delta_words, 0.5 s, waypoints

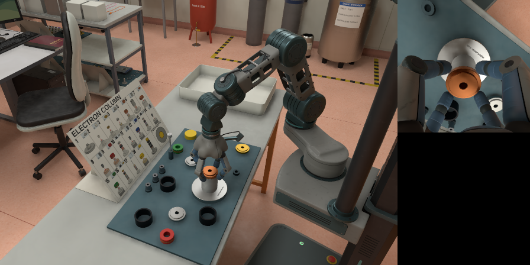R 40 781 833, 0 100 0, -57 0 -82, 60, tips 0 -40 157, 39 0 157, 0 39 158, -40 0 157. Camera 890, 0 59 80, 100 0 0

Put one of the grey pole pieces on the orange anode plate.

R left 3 up 21 away 1 cw 4 close 12t500508500i492500500m500492500r507500500
